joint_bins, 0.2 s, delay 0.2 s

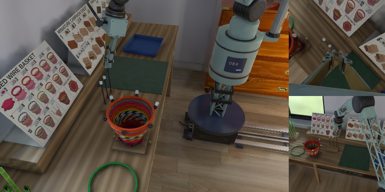R joints 51 39 91 0 35 0, 607 -717 243, 16 -20 -97, -78 -63 0, 13. Torso joints 162. Base. Camera 1506 -341 859, -74 -15 -66, -20 98 0

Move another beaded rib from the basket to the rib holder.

128 129 128 128 127 128 0 128 128 128 128
